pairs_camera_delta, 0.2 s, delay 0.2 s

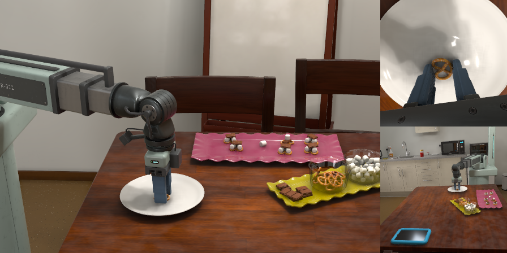R -64 158 1382, 3 92 40, 22 -40 89, 30. Camera 1470, -3 -92 -40

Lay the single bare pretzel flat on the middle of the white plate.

grip=+13
